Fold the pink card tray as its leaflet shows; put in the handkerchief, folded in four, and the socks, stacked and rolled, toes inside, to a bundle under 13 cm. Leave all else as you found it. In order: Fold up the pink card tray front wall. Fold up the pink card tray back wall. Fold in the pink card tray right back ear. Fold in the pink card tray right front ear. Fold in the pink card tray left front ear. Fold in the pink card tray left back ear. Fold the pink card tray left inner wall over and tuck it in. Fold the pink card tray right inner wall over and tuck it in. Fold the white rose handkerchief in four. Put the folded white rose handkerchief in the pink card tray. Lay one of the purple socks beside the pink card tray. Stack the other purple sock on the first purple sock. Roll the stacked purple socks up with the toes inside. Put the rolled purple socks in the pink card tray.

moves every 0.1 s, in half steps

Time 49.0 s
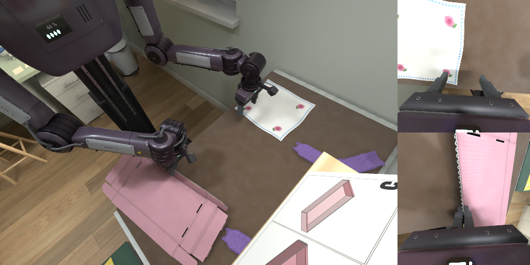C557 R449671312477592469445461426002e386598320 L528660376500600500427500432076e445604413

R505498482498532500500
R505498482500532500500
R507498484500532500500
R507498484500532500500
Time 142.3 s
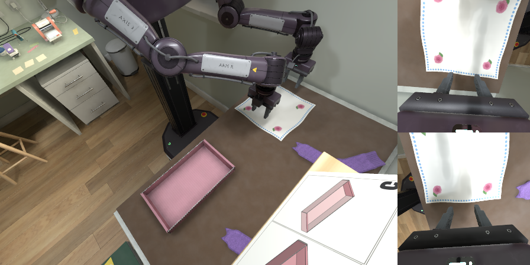C557 R541663371500600500568500427050e467576360 L581662408500600500432500573050e517601458

hold
hold
hold
hold
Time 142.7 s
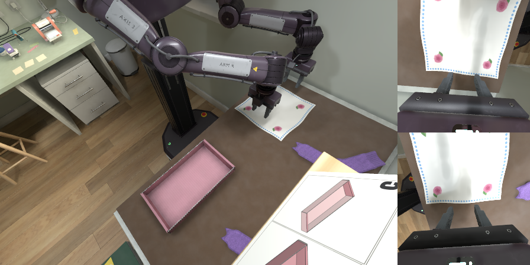C557 R541662372500600500568500427050e468576361 L582662409500600500431500573050e518601458

hold
L496498500
R496506502e504506502 L498506502e506508500
R498522502e504522502 L498522502e506524500
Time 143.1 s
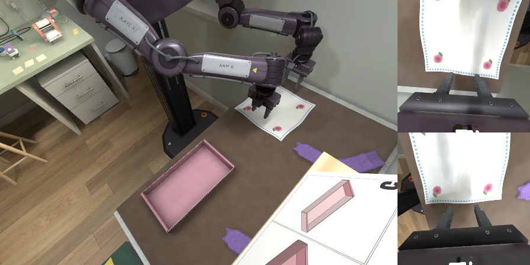C557 R541664372500600500568500427050e468577361 L581664409500600500431500573050e518602458

R498538500e504534504 L498538500e508536502
R498546500e504538504 L498546500e510538506
R496546500e504538504 L498546500e510538508
R496540500e504536502 L498540502e508538504
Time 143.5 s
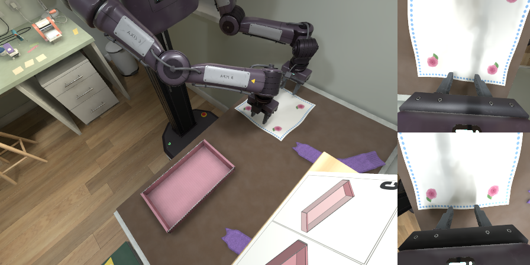C557 R541675371500600500568500427050e468586361 L582675409500600500432500573050e519610460

R496530500e504536498 L496528500e500538492
Re504524498 L496512500e498528486
Le502508492
hold
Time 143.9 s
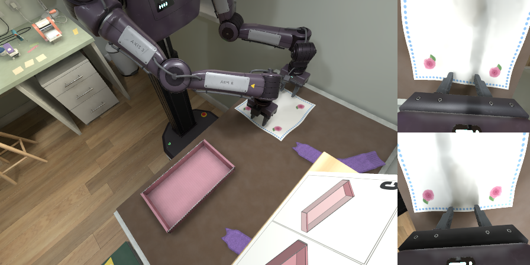C557 R541677371500600500568500427050e468591360 L581677409500600500431500573050e518616458

hold
L498498502
R498500502
R502506506 L502504502
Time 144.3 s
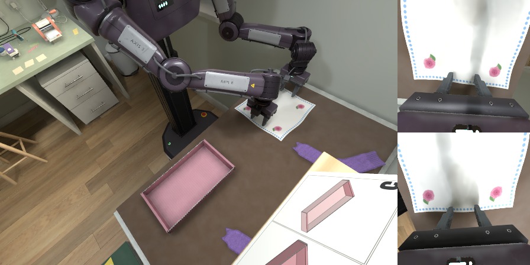C557 R541678372500600500568500427050e468591361 L582678409500600500431500573050e518616458

R506510508 L506510506500500498500
R504510506500498500500 L506512508
R500508504 L500508504
R498506502 L498504500
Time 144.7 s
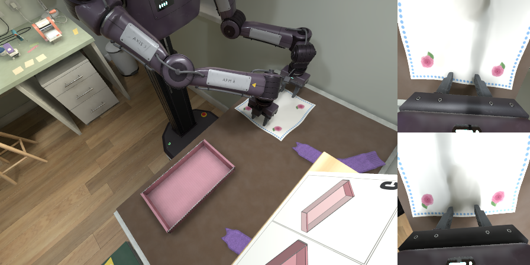C557 R543680373500600500569500427050e470590363 L583680410500600500431500573050e520616461

R496504500 L498502500
R496502500 L496502500
R496500500
hold
hold
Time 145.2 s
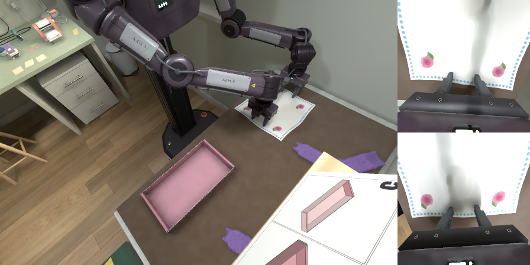C557 R543681373500600500569500427050e470590363 L583681410501600500432500573050e521615462

R496500500500500498494 L496500500500500500494
hold
hold
hold
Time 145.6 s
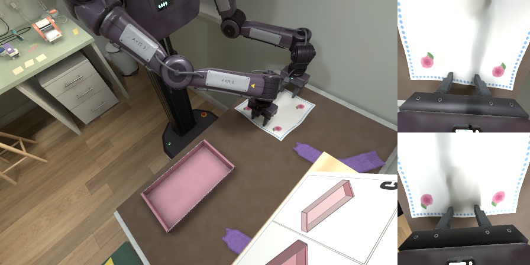C557 R543681373501600500569500427050e469591363 L583681410501600500432500573050e521615462

hold
hold
hold
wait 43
R498500500500500500494 L498500500500500500494
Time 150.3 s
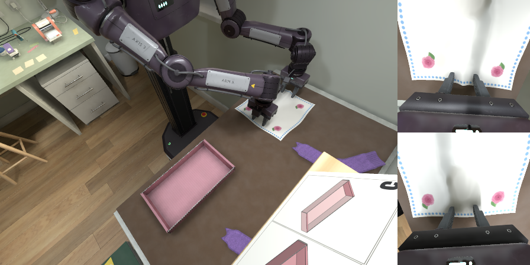C557 R543681373500600500569500427044e469591363 L583681410501600500432500573044e521615462

hold
hold
hold
L498500502500500500497
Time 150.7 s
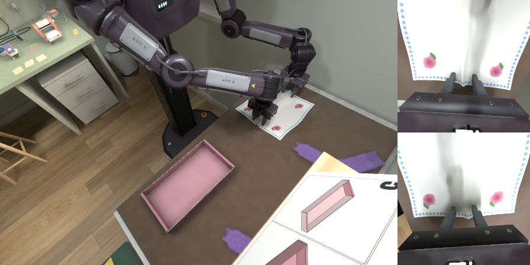C557 R543681373500600500569500428038e470590363 L583681410501600500432500573036e521615462

hold
R496500500500502500494 L496500500500500500496
hold
R496500500500500500497
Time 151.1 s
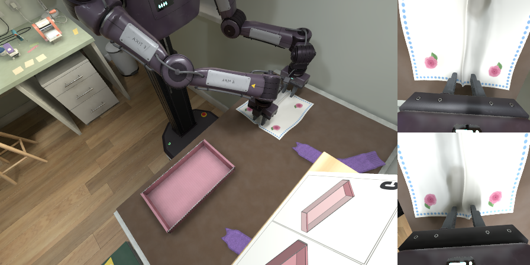C557 R543681373500600500568500427030e470590363 L583681410501600500432500573032e521615462

R496500500500500500490
R496500500500500500496 L498500500500500500494
hold
hold
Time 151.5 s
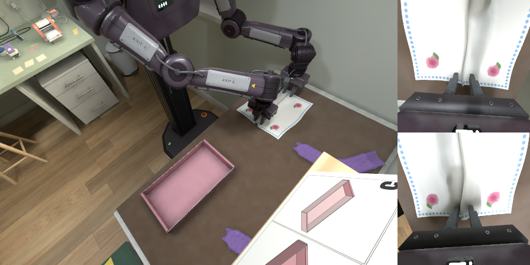C557 R542681373500600500568500427023e470590363 L583681410501600500432500573026e521615462

hold
R498500500500500498495 L498500502500500500494
hold
R496500500500500500500 L496500502500500500497
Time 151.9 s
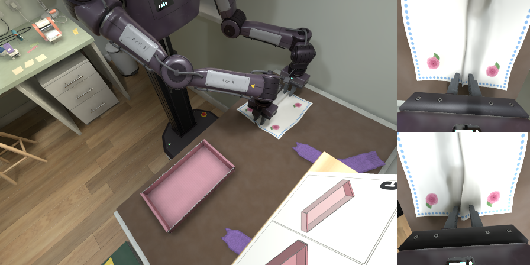C557 R543681373500600500568500427021e469591363 L583681410501600500432500573018e521615462

hold
R498500500500500500497
hold
hold
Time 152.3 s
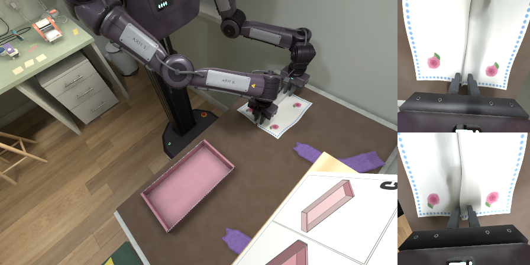C557 R543681373500600500568500427018e470590363 L583681410501600500432500573018e521615462

R496500500500500500496 L498500500500500500496
hold
R498500500500500500493 L498500500500500500493
R498500500500500500493 L498500500500500500493
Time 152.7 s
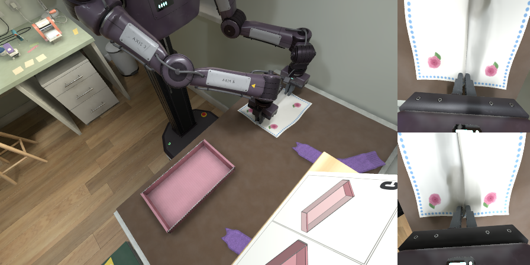C557 R543681373500600500568500427010e470590363 L583681410501600500432500573005e521615462

R496500500500500500495 L498500502500500500495
R496500500500500498495
hold
R496500500500500500500
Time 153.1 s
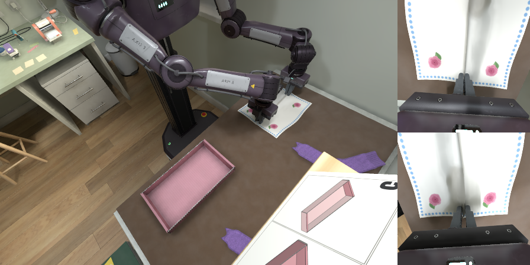C557 R543681373501600500568500427008e469591363 L583681410501600500432500573002e521615462

hold
hold
hold
L496500500e524492505
Le540486511
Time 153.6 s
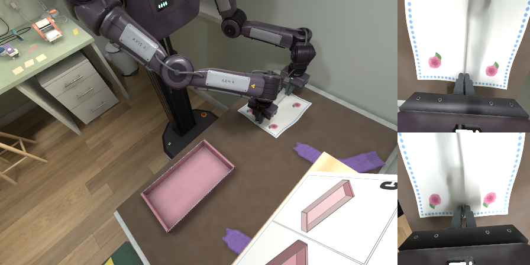C557 R543681373500600500568500427008e469591363 L583681410501600500432500573002e522615463

L498498500e544484515
Le545482518
Le545480520
Le543478519
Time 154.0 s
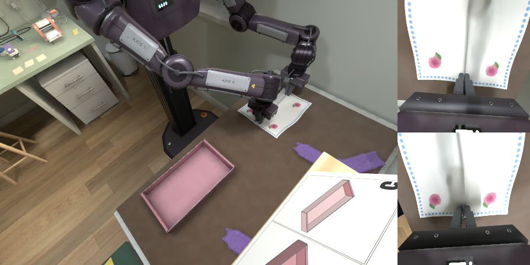C557 R543681373500600500568500427008e469591363 L583681410501600500432500573002e531611467

Le543476519
Le543474519
Le543472517
L498498498e542470515
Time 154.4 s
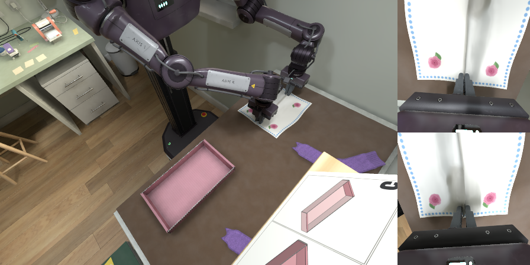C557 R543681373500600500568500427008e469591363 L583681410500600500432500573002e540606472

Le542468513
Le540468511
Le538468509
Le536466505
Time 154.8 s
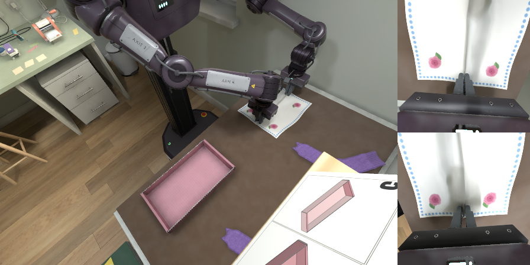C557 R543681373500600500568500427008e469591363 L583681410500600500432500573002e549599475

Le532466503
R500498502 L498504500
hold
L496498498
